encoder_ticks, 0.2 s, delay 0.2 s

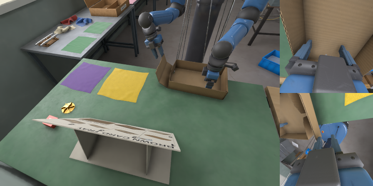R joints 24 -14 117 22 -110 -14, 329 -242 87, 3 37 -93, -5 -93 -37, 32. L joints -23 8 84 -1 -93 -69, 452 57 15, 0 1 -100, -100 5 0, 94. Torso joints 751. Base. Camera 1029 -94 578, -59 -27 -76, -32 94 -9
2322,1894,3382,2297,794,1886,32,1784,2143,3003,2042,995,1258,94,751,0,0,2048

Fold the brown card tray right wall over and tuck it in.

2217,1914,3399,2287,797,1993,58,1781,2143,2979,2038,1016,1258,94,750,0,0,2048
